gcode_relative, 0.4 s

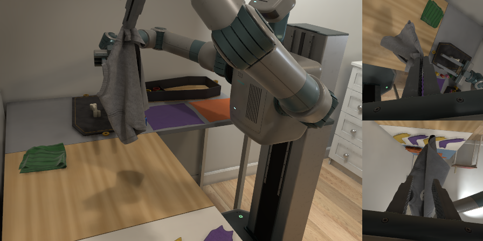R 545 -214 1044, 16 95 -27, -99 16 0, 40. L 551 6 1271, 18 -36 -91, 48 -78 40, 4. Base. Camera 804 915 1423, -38 -82 -42, -92 40 6

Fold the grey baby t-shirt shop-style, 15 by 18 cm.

T1 G91 G1 X1.5 Y3.1 Z-3.4 A0.1 B0.1 C0.7 S39.9
T2 G91 G1 X-1.9 Y-1.3 Z-1.0 A4.3 B-4.4 C-6.1 S0.0
